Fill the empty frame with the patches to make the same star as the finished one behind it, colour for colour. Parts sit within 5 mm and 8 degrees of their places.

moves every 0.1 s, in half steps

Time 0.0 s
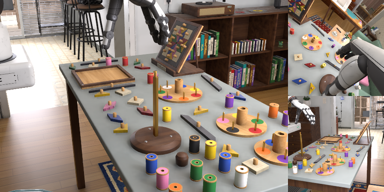C522 R488553487500600500591500541136t521485675i530648677m506649678r482650673l460647646e377436501

hold
Ri499500500m500497500
Ri497500500m500473498r500485502l500497502
Ri494500500m501437479r501441491l502469509
Ri493500499m502423446r502416458l509424494
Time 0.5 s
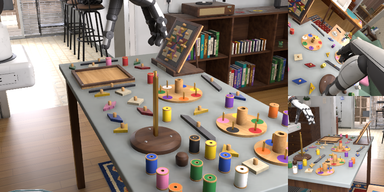C522 R488553487500600500591500541128t521485675i527648677m506618674r482628674l460639650e377436501

Rm503443439r503428424l511413455
Rm502476455r501466433l506444432
Rm501495482r501493464l502483451
Rm500498491r501500491l501500480
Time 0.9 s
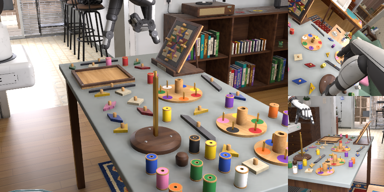C522 R488552487500600500591500541097t521484675i522643678m509562611r485557596l469554591e377436501

Rm500500494r501500497l501502494
R500502500m500500495
R500510500l500501496e500512500
R498524500e498526500
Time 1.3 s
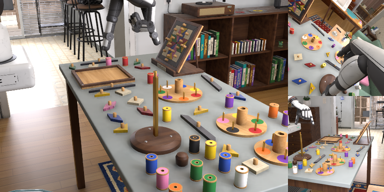C522 R488554487500600500591500541097t521484675i522643678m508562606r486557594l470555586e377437500

R498534500e498536500
R500542500e502540500
R500552500e506542499
R498552502e504542499
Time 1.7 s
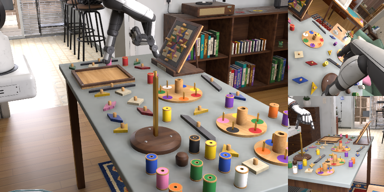C522 R488565487500600500591500541097t521484675i522643678m508562606r486557594l469555585e378445500

R498544502e500540500
R498536500e498540502
R500538500e498542500
R500538500e498542500
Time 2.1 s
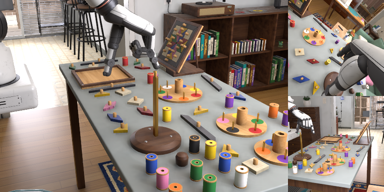C522 R488574487500600500591500541097t521484675i522643678m508562606r486557594l469555585e378454500

R498540500e500542500
R498542500e500542500
R500542500e500542500
R500540500e500542500
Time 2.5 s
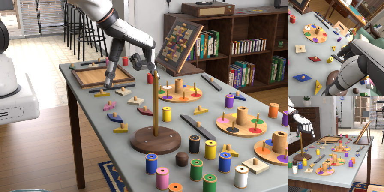C522 R488583487500600500591500541097t521484675i522643678m508562606r486557594l469555585e378463500

R500540500e500542500
R498540500e500540500
R498540500e500540500
R500538500e498540500
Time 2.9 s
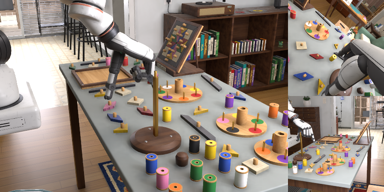C522 R488592486500600500591500541097t521484675i522643678m508562606r486557594l470555585e378472500

R500536500e498542502
R500532502e493542503
R498522502e492534503
R498510500e496518501
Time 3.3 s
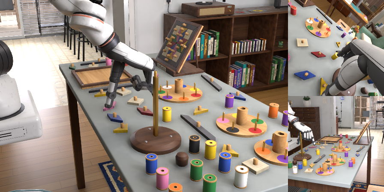C522 R488598487500600500591500541097t521484675i522643678m508562606r486557594l470555585e377481501

hold
hold
hold
hold
R524496528501504494500t500504501i499498500
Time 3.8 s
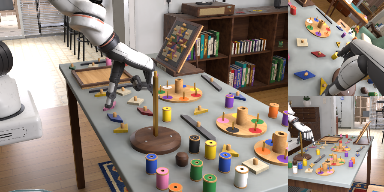C522 R488598487500600500591500541097t521484675i522643678m508562606r486557594l470555585e377481501

R547490553504508488500t500509501i499492500
R546490559504508488500t500513501i500491500
R537490552504508488500t500514501i500493499
R533490549506508489500t500512500i500493499
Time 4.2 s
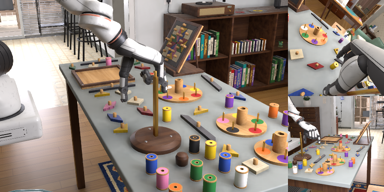C522 R498596498507600502593493536078t522498677i521632678m508562606r486557594l470555585e378481501

R535488553506508489500t500512500i500490500
R539488568506510487500t500511500i500489500
R539486580508512487500t500511500i500489500
R524490556505510491500t500511500i500489499
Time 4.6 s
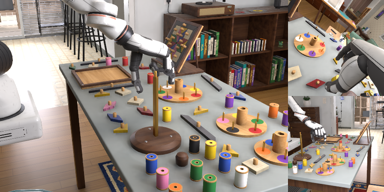C522 R507594512515599505595484528058t522512677i521620678m508562606r486557594l470555585e379481502

R507494521t500509499i500489492
Rt500508494i501488484
Rt500509487i502489480
Rt501509483i502490486
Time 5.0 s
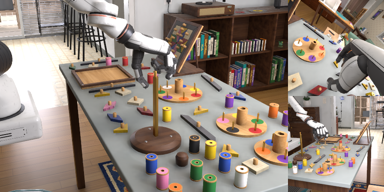C522 R508593515517598506595482526037t522524671i523603663m508562606r486557594l470555585e379481502

Rt500503491i502490494
Rt501505490i501491499
R500500502t501509494i500495500
R501498506t502511494i500497500
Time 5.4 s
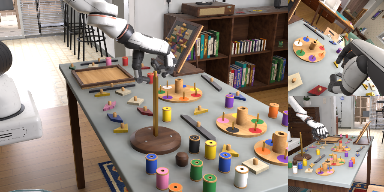C522 R508593515517598506595482526023t523533657i524593657m509562605r486557594l470555585e379481502

R504496515502502498500t501509498i500498500
R507496523503504496500t499496502i500497499
R510496530503506496500t500502498i501491497m500500497r500501497l501501497
R509496538503508496500t501502500i500499500m500500501r500501500l501500500
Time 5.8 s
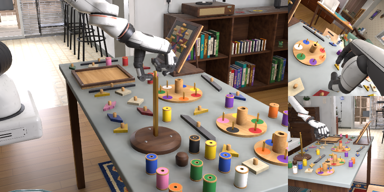C522 R509593520519598507595480523018t523537656i525590656m509562605r486557593l470555584e379481502

R508494544505508495500t501506498i500497499m501500500r500501500l500500499
R505494549505510495500t501503500i500504501m500500502r500500502l500500501
R505494553505512497500t500501500i500502500
R502496559505512497500
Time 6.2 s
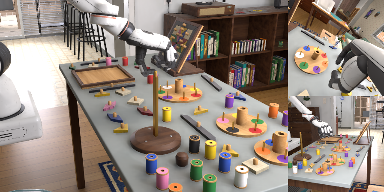C522 R511592530522597508596476515012t524542654i525590656m509562605r486557594l470556584e380481503

R495498562506512499500
R489498563506514499500
R481502564504514499500
R475506563504514501500
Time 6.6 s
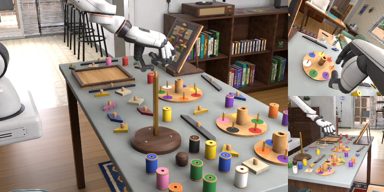C522 R509593544524597509597475504013t524542654i525591656m509562605r486557594l470556584e380481505

R467510560503516505500
R460514557503516507500
R452518554503514507500
R445520549501514508500
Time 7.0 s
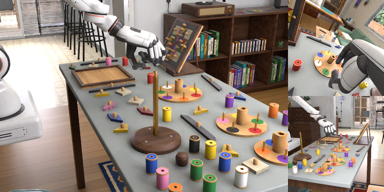C522 R501595557522597509597478491013t524542654i525591656m509562605r486557594l470556584e380481506

R441520544499516510500
R436522539499514510500
R434522535498512512500
R433522529498512512500
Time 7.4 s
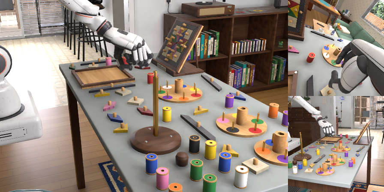C522 R487600566517598505597484480013t524542654i525591656m509562605r486557594l470556584e380481508

R434520523496512512500
R437518519496510512500
R441516516496508512500
R448514511496508512500
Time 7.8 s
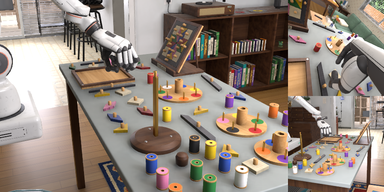C522 R472604570511599501596490473013t524542654i525591656m509562605r486557594l470556584e379482510

R454510508497506510500
R465508505497504508500
R473506502497502506500
R484504500499502506500
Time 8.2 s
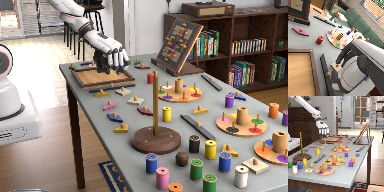C522 R464606571506600498595494469013t524542654i525591656m509562605r486557594l470556584e379482511

R494500499
hold
R500498500
hold
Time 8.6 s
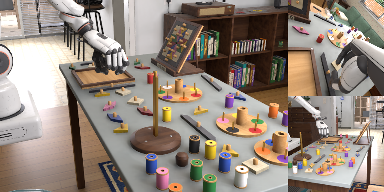C522 R463607571504600498595495468013t524542654i525591656m509562605r486557594l470556584e379482511

hold
hold
hold
R501498496
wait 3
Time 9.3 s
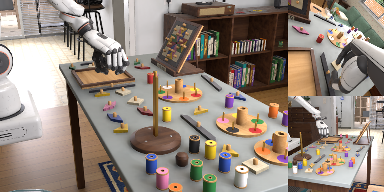C522 R463606571504600498595495469013t524542654i525591656m509562605r486557594l470556584e379482510

R498516500
R498532502
R498536502
R500526502
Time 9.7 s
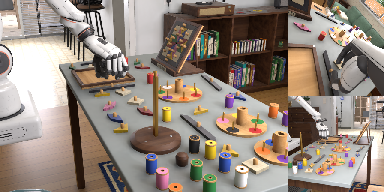C522 R463613572504600498595495469013t524542654i525591656m509562605r486557594l470556584e381482514

R500514500
hold
hold
E498499
E483496
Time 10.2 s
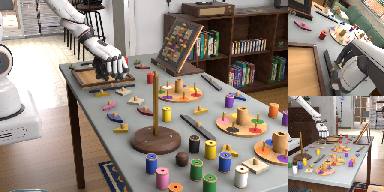C522 R463614572504600498595495469013t524542654i525591656m509562605r486557594l470556584e382482515

E455488
E421479
E390471
E371466
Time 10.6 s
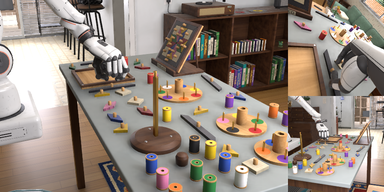C522 R463614572504600498595495469013t524542654i525591656m509562605r486557594l470556584e382482515

E366465
E377468
E401474
E437483
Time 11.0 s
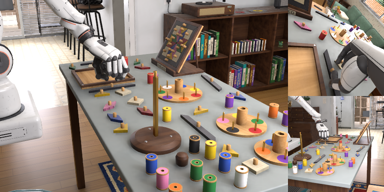C522 R463614572504600498595495469013t524542654i525591656m509562605r486557594l470556584e382482515

hold
R500500497501500499500
hold
R499498499
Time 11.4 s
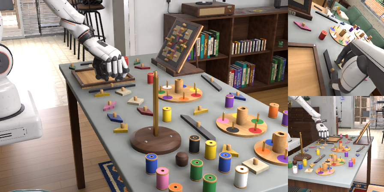C522 R463614572505600499595495468013t524542654i525591656m509562605r486557594l470556584e382482515

hold
hold
hold
E512502
E536506
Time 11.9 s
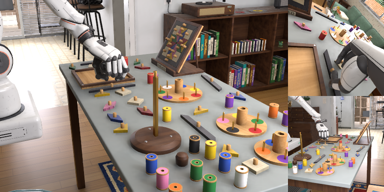C522 R462614572505600499595495468013t524542654i525591656m509562605r486557594l470556584e382482515

E569511
E601516
E627520
E644522
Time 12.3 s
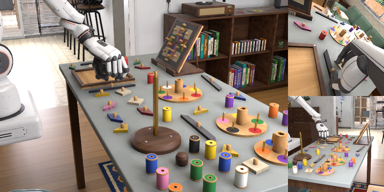C522 R463614572505600499595495468013t524542654i525591656m509562605r486557594l470556584e382482515

E648523
E640521
E619518
E590514
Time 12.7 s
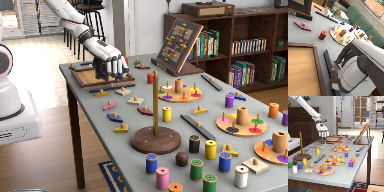C522 R463614572505600499595495468013t524542654i525591656m509562605r486557594l470556584e382482515

E554508
hold
hold
hold
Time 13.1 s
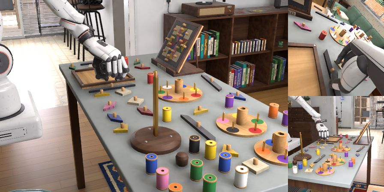C522 R463614572505600499595495468013t524542654i525591656m509562605r486557594l470556584e382482515

hold
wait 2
R501510498t500503500i500498500
R501520498t500505500i500496500
R499524497i500496500
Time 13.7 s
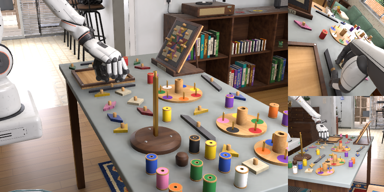C522 R463616572505600499595495468010t524544654i525590656m509562605r486557594l470556584e383483516

R499520497t500503500i500495500
R501514498t500502500i500495500
R501508498t500502500i501495500
Rt500503500i501495500
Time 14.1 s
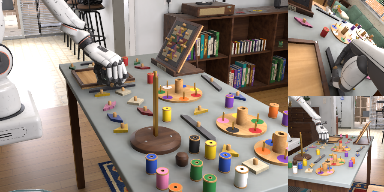C522 R463620572505600499595495468004t524548655i525584657m509561605r486557594l470556584e384483519

Rt500503500i501495500
Rt500503500i500495500
Rt500504500i500495500
Rt500500499i500499499
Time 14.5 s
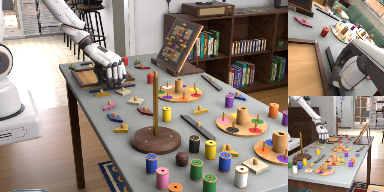C522 R463620572505600499595495468000t524550655i526580657m509561605r486557594l470556584e384483519

Rt501502498i501497498m500500498r500500497l501500498
R501498498t501504497i501495496m500500495r500500496l501501496
R501482498r500500496
R498464499t501506498i501495498m500500495r500500496l501501496
